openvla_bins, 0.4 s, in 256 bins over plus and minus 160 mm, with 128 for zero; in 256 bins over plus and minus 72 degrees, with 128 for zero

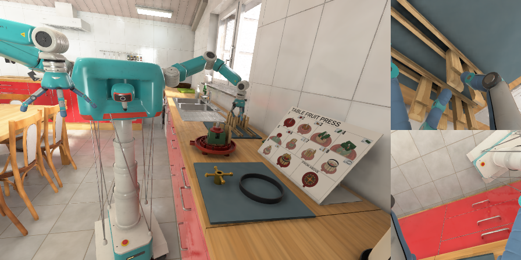R -444 -63 609, -7 95 32, 80 -13 58, 126, tips 0 -95 108, 95 0 109, 0 95 109, -93 0 110. L 292 -102 1292, -10 88 46, -98 -2 -17, 21, tips 0 17 124, 96 0 108, 0 -17 123, -96 0 108. Base. Camera 416, 8 -94 -32

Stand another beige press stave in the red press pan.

128 128 128 128 128 128 255 128 128 128 128 128 128 128 128 128 128 128 128 128 136 131 128 128 128 12 128 122 128 128 128 128 128 134 128 128 128 128 128 128 128
